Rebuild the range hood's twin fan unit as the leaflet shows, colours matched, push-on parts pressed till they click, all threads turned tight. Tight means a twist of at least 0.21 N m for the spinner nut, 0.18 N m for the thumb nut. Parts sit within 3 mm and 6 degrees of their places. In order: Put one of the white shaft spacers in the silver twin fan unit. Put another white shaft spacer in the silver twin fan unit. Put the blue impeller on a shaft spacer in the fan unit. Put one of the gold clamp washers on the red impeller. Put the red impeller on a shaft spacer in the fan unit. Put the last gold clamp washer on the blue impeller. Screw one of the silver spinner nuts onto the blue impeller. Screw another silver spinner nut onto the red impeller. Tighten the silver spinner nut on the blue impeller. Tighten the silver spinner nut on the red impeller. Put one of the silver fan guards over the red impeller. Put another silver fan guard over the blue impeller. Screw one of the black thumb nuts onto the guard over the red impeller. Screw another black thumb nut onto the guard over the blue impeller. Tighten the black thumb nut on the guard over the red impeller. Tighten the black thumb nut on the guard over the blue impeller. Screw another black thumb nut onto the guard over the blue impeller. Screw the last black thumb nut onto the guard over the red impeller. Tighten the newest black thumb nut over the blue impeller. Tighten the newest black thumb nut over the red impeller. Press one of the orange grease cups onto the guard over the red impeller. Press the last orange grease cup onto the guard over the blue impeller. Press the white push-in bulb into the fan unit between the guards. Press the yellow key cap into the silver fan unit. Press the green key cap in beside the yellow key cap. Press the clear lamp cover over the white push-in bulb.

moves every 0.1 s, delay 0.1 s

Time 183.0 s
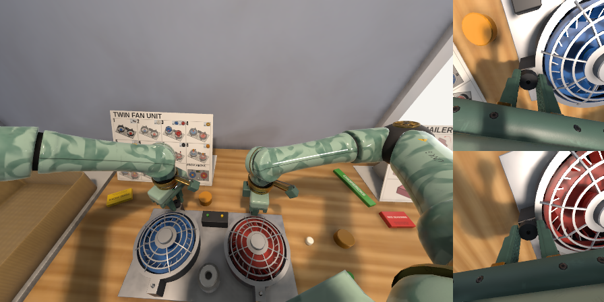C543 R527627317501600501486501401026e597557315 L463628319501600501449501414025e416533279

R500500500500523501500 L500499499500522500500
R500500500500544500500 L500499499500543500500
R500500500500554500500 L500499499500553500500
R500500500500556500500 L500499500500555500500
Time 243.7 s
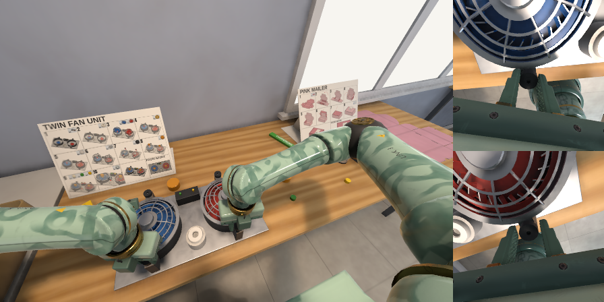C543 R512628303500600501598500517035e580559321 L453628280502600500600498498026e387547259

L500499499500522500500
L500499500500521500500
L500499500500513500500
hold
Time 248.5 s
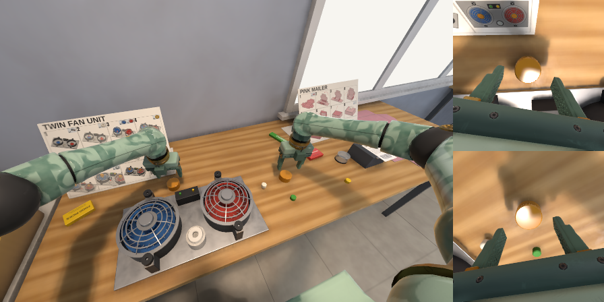C543 R570630364500600500600500507074e610555307 L449631353499598521600500506074e418556279

R500522499
R500528499
R500527499
R500520500
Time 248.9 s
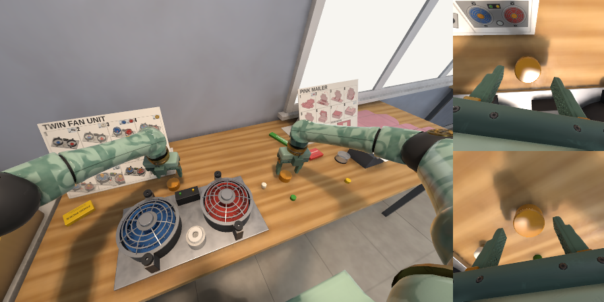C543 R570639363500600500600500507074e608558308 L449631353499598521600500506074e418556279

R500513500
R500508499
hold
hold
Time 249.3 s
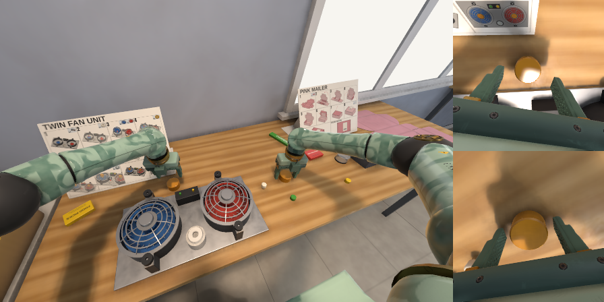C543 R570646363500600500600500507074e606561308 L449631353499598521600500506074e418556279

hold
R500499500500500500460
R500499500500500500460
R500499500500500500460
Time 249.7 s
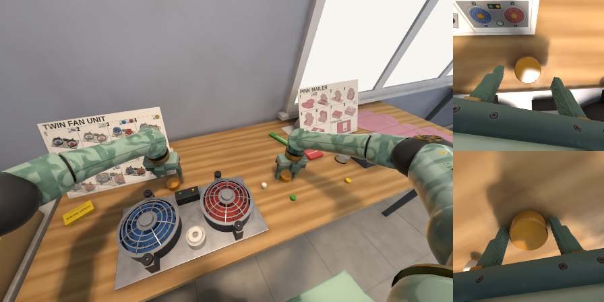C543 R570646364500600500600500507051e606561308 L449631353499598521600500506074e418556279

R500500499500500500490
R500500499500500500490
R500499499500500500490
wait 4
R500490500
R499479500
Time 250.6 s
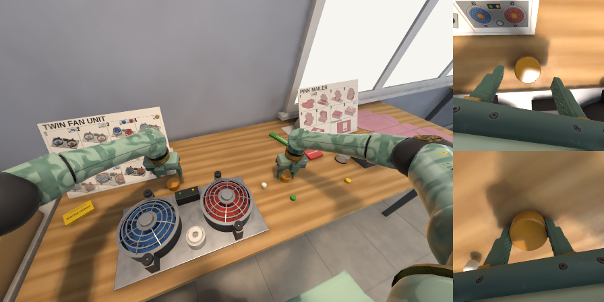C543 R570646363500600500600500507051e606561308 L449631353499598521600500506074e418556279

R497463498
R492453494
R477453486
R462461477
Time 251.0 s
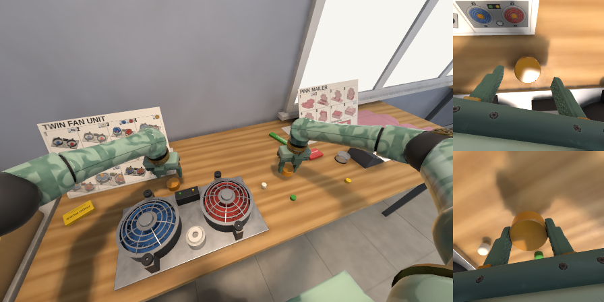C543 R568632363500600501600500507051e610555307 L449631353499598521600500506074e418556279

R452473471e491489509
R446482468e485491513
R444486468
R443487467
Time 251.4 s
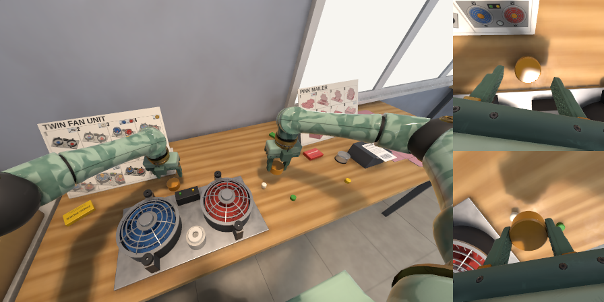C543 R546619350500600501600500507051e604550312 L449631353499598521600500506074e418556279

R444487467
R445488467
R445488468
R447489469
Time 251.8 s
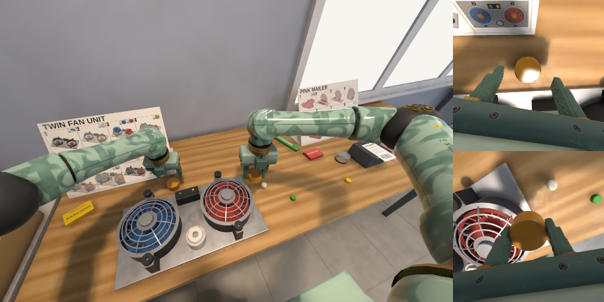C543 R522613337500600501600500507051e589548320 L449631353499598521600500506074e418556279

R456497474
R467507480
R481513489
R492513496
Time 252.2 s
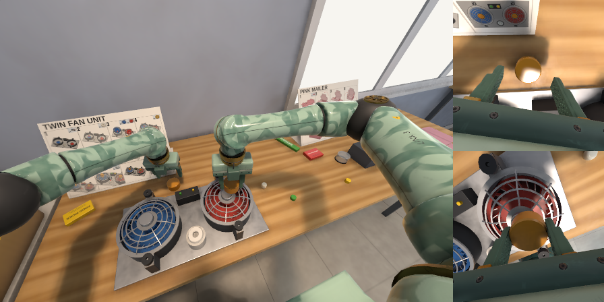C543 R505614327500600501600500507051e576548324 L449631353499598521600500506074e418556280

R499508498
R500503499
hold
hold
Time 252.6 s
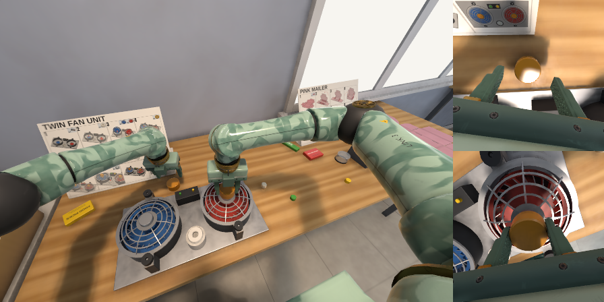C543 R504617327500600501600500507051e575550324 L449631353499598521600500506074e418556279

R501502500501500500500
R501505500502500500500
R500506500
R500505500
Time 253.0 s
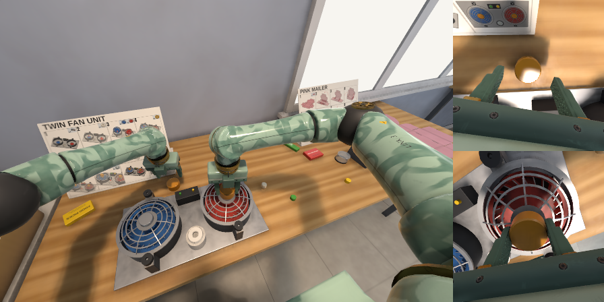C543 R504619327500600502600500507051e575551324 L449631353499598521600500506074e418556279

R500504500
R500503499
R500501499
hold
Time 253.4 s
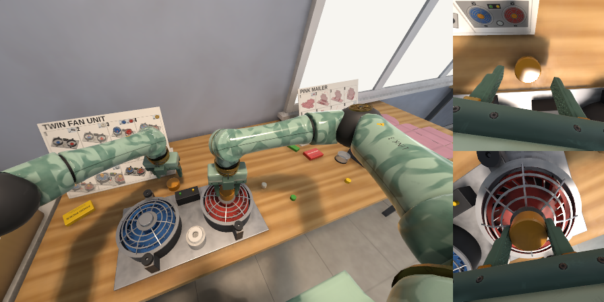C543 R504620327500600502600500507051e575552324 L449631353499598521600500506074e418556279

hold
R500503500
R500507500
R500509499
R501508500
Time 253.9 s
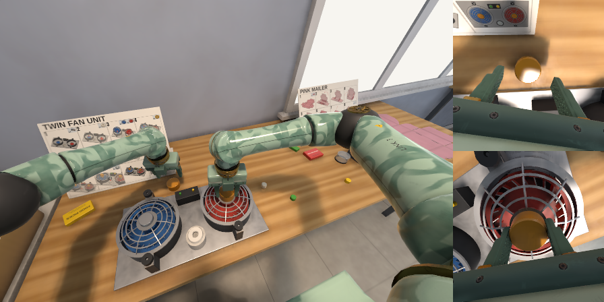C543 R504622327500600502600500507051e575553324 L449631353499598521600500506074e418556279

R501509500
R501511500500500500500
R501511500
hold
hold
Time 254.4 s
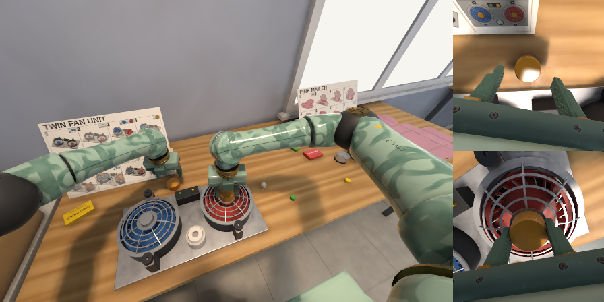C542 R504622328499600503600500507051e575554324 L449631354499598521600500506074e418556280

R501507500
R501503500
R501500500
R501497500
hold
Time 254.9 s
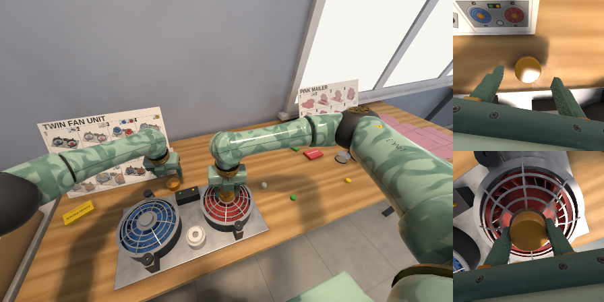C543 R504622327499600502600500507051e575553324 L449631353499598521600500506074e418556279

hold
R501498500500500500519
R501499500
hold
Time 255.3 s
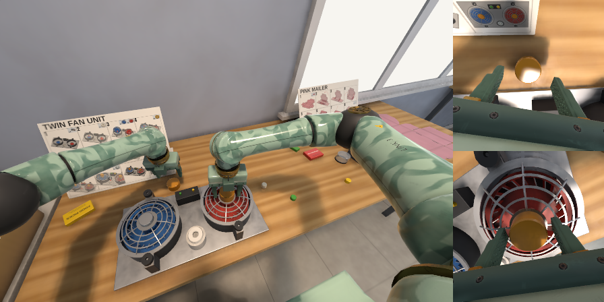C543 R504622327499600503600501507070e575553324 L449631353499598521600500506074e418556279

R500500499
hold
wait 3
R500492500
R500483500
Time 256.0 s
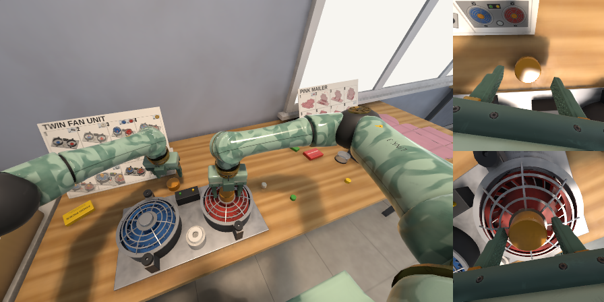C543 R504622327499600502600500507070e575552324 L449631353499598521600500506074e418556279

R502471501
R507465503500500500474
R520471511
R533483519
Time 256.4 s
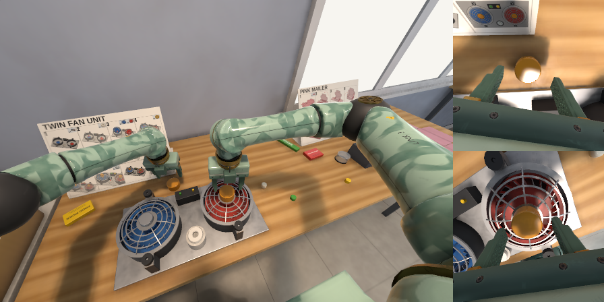C543 R505611328499600503600501508070e577546324 L449631353499598521600500506074e418556279

R543493526499500500500
R548499529
R550505530
R548512529
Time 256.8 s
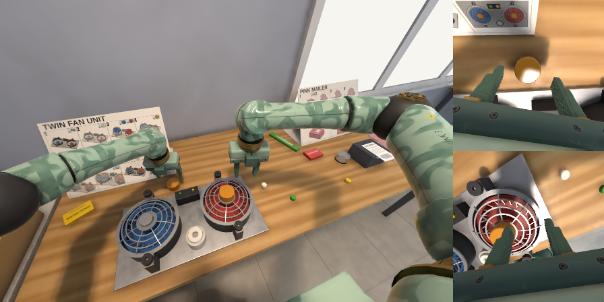C543 R525607339499600502600501508044e596545317 L449631353499598521600500506074e418556279

R542524525499500499500
R533535520
R521539513
R511537506
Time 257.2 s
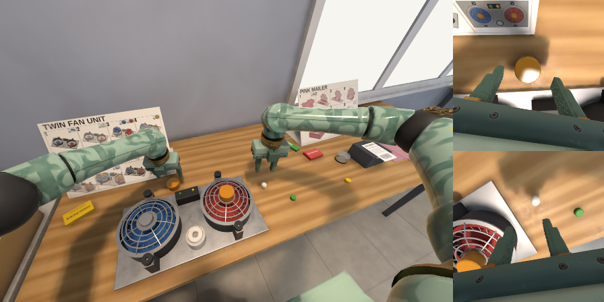C543 R540617349500600500600500508044e602549313 L449631353499598521600500506074e418556279

R504528502
R501517500
R499507500
hold
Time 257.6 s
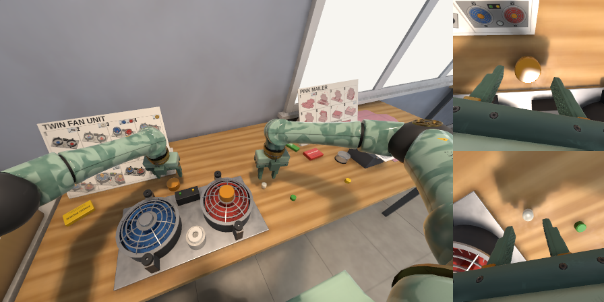C543 R544629350500600500600500507044e602555313 L449631353499598521600500506074e418556279

hold
R500499499
L500501499
L500506499
L500513499
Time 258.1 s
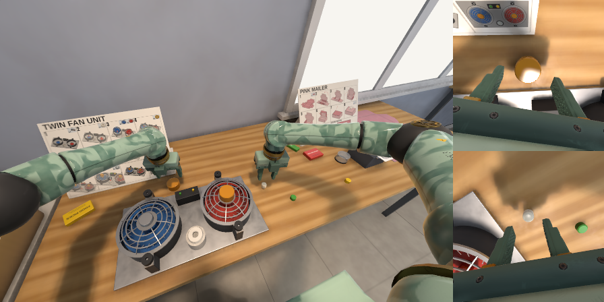C543 R544630350500600500600500507044e602555313 L449631353499598521600500506074e418556279

L501522499
L501528499
L501526499
L500520500
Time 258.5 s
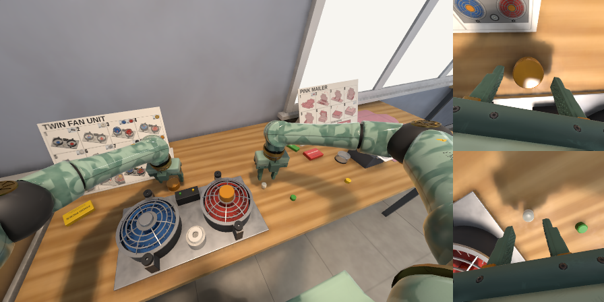C543 R544630350500600501600500507044e602555313 L449640353499598520600500506074e421561279

L500513500
L500507499
L500503499
hold
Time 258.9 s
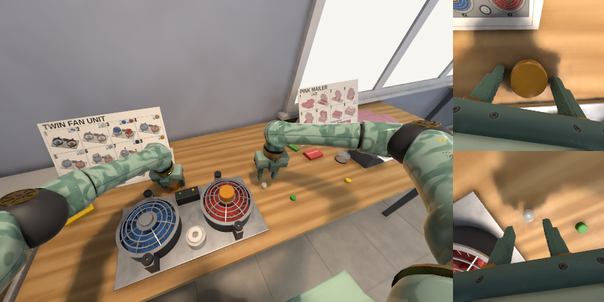C543 R544630350500600501600500507044e602555313 L449646353499598521600500506074e424566279

hold
L500499500500500499460
L500499500500500499460
L500500499500500500460
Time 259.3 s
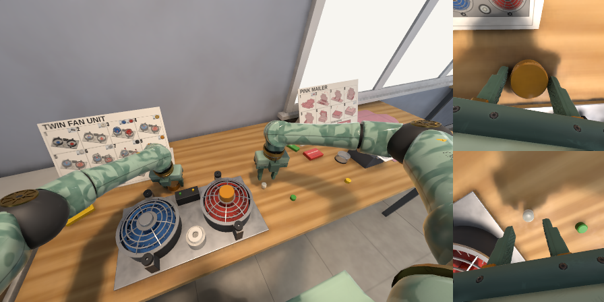C543 R544630350500600501600500507044e602555313 L449646353500598521600499506051e424566279

L500500499500500500490
L500500499500500500490
L500500500500500500490
hold
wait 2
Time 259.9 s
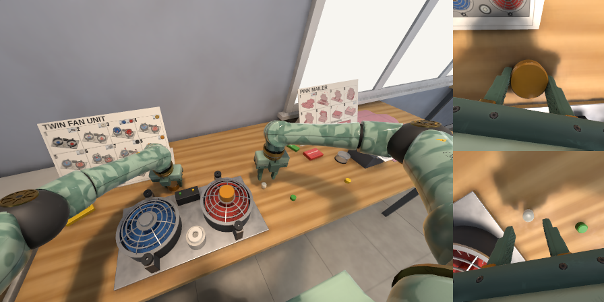C543 R544630350500600501600500507044e602555313 L449646353500598521600499506051e424566279

hold
L500490499
L500478499e489483501
L500461496
L499450489500500500500
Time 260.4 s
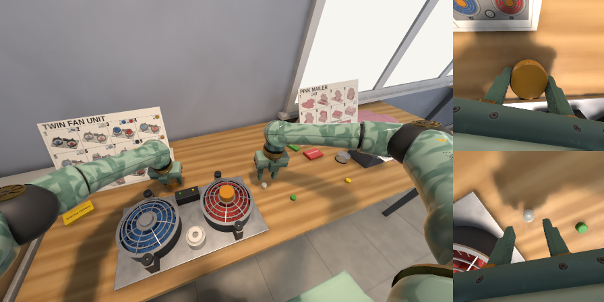C543 R544630350500600500600500507044e602555312 L449638352500598521600499506051e419559279

L497449473
L495457456
L494467443e456468476
L494476438e460473472
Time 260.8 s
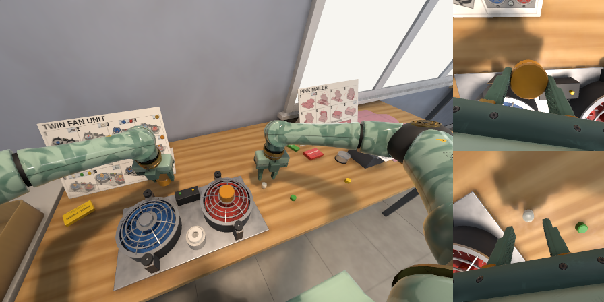C543 R544629350500600500600500507044e602555313 L447619336500597522600499506051e401545271

L494481436e464478470
L494484438e469481470
L495492447
L497502460
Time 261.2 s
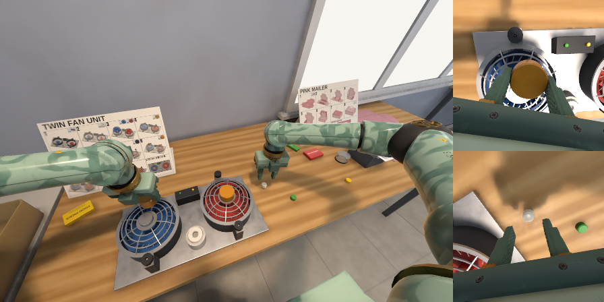C543 R544629350500600501600500507044e602555313 L445613311500598522600498506051e387537259

L498511477
L499514490
L500509497
hold
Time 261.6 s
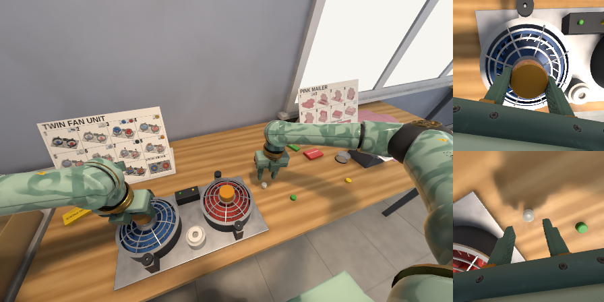C543 R544629350500600500600500507044e602555312 L444617305500598520600498506051e385540257

hold
L500503499499500500500
L500507498
L500508499499500500500
L500506500
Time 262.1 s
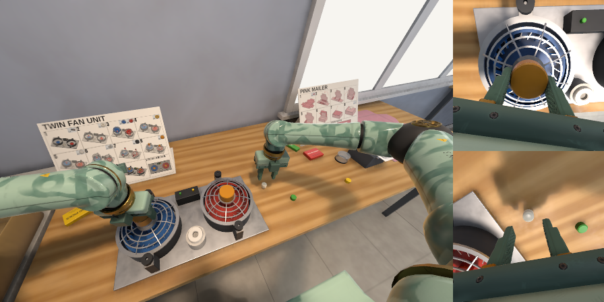C543 R544629350500600501600500507044e602555313 L444619305500598519600499506051e386541257

L500503500
hold
hold
hold
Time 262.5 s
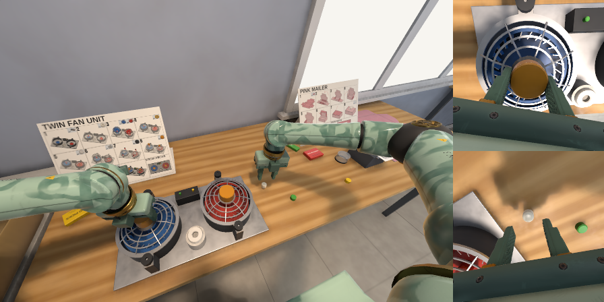C543 R544629350500600500600500507044e602555312 L444621305500598519600499506051e386542257

L500503499
L500507499
L500508499
L499508499
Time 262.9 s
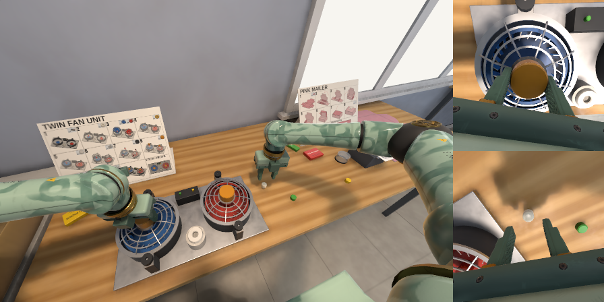C543 R544629350500600501600500507044e602555313 L444622305500598519600498506051e386543258

L499510499499500500500
L499512499
L499511499
hold
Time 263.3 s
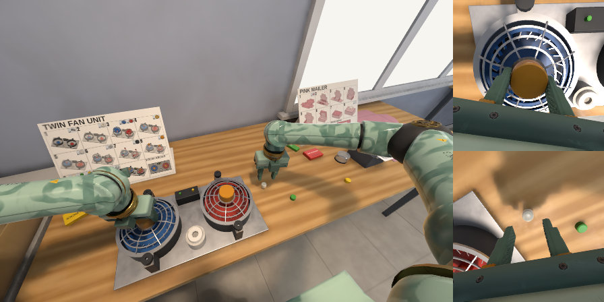C542 R543629351500600501600500507044e602555313 L444623305500598520600498506051e386544258

L499510499
hold
L499509499
L499506499
L499503498
L499500498499499500500
L499498498
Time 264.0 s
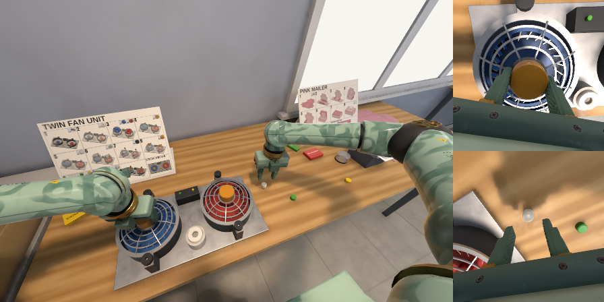C543 R544629350500600501600500507044e602555313 L444623305500598520600498506051e386544258

L499497498
hold
hold
L499498499500500500519
L499499499
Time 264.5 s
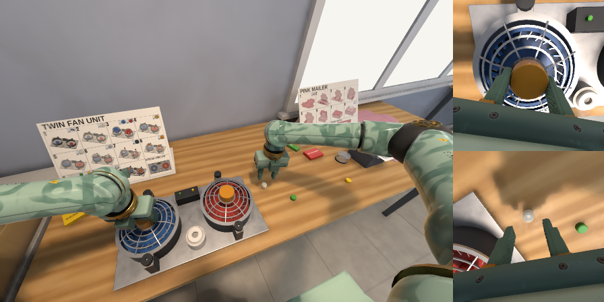C543 R544629350500600500600500507044e602555312 L444623305500598519600498506051e386543257

hold
hold
hold
hold
